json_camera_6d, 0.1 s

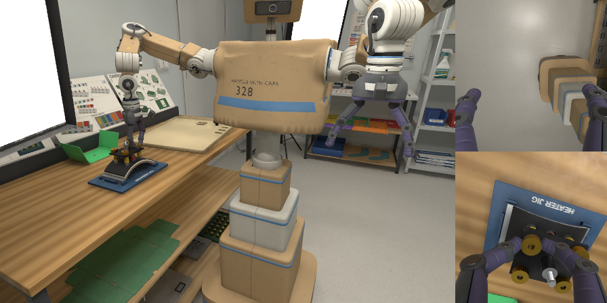R -355 -29 1034, 2 92 38, -20 38 -91, 20, tips 0 -18 145, 0 18 146. L 294 -13 548, 2 92 38, -90 -15 41, 126, tips 0 75 146, 0 -74 147. Base. Camera 485, -2 -93 -38
{"right": {"position": [-0.355, -0.029, 1.034], "rotation": [0.980, 0.056, -0.189, -0.196, 0.378, -0.905], "gripper": 0.020, "thumb": [0.000, -0.018, 0.145], "index": [0.000, 0.018, 0.146]}, "left": {"position": [0.294, -0.013, 0.548], "rotation": [-0.432, 0.351, -0.831, -0.902, -0.150, 0.405], "gripper": 0.126, "thumb": [0.000, 0.075, 0.146], "index": [0.000, -0.074, 0.147]}, "base": [0.000, 0.000, 0.000]}

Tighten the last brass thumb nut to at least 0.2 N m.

{"right": {"position": [-0.355, -0.028, 1.034], "rotation": [0.891, 0.155, -0.427, -0.453, 0.349, -0.820], "gripper": 0.005, "thumb": [0.000, -0.012, 0.143], "index": [0.000, 0.009, 0.143]}, "left": {"position": [0.294, -0.013, 0.548], "rotation": [-0.432, 0.350, -0.831, -0.902, -0.150, 0.405], "gripper": 0.126, "thumb": [0.000, 0.075, 0.146], "index": [0.000, -0.074, 0.147]}, "base": [0.000, 0.000, 0.000]}
